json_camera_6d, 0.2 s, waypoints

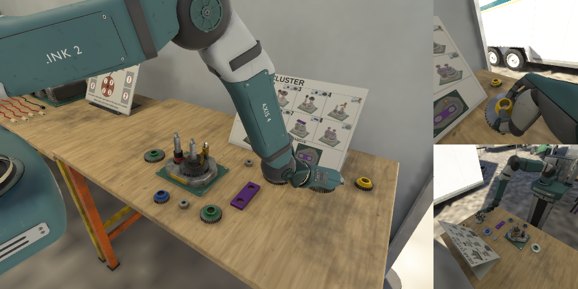R 300 101 705, 26 24 94, 94 17 -30, 15, tips 16 26 107, 17 67 108, 6 45 63. Base. Camera 529, -2 -85 -53
{"arm": {"position": [0.300, 0.101, 0.705], "rotation": [0.229, -0.956, 0.184, 0.939, 0.168, -0.300], "gripper": 0.015, "thumb": [0.016, 0.026, 0.107], "index": [0.017, 0.067, 0.108], "middle": [0.006, 0.045, 0.063]}, "base": [0.000, 0.000, 0.000]}

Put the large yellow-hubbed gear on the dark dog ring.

{"arm": {"position": [0.253, 0.068, 0.707], "rotation": [0.194, -0.962, 0.194, 0.956, 0.141, -0.259], "gripper": 0.000, "thumb": [0.019, 0.049, 0.096], "index": [0.021, 0.045, 0.095], "middle": [0.006, 0.045, 0.063]}, "base": [0.000, 0.000, 0.000]}
